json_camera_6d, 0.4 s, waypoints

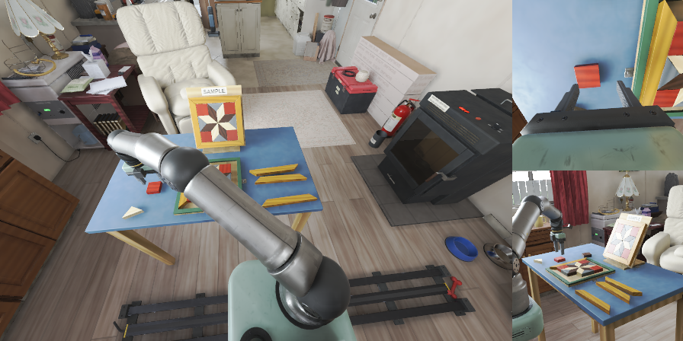R -439 44 760, 0 63 78, 99 -10 8, 71. Base. Camera 690, 0 -62 -78
{"arm": {"position": [-0.439, 0.044, 0.760], "rotation": [-0.130, -0.774, 0.620, 0.992, -0.104, 0.078], "gripper": 0.071}, "base": [0.000, 0.000, 0.000]}

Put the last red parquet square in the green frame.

{"arm": {"position": [-0.460, 0.046, 0.767], "rotation": [-0.138, -0.774, 0.618, 0.990, -0.109, 0.084], "gripper": 0.071}, "base": [0.000, 0.000, 0.000]}
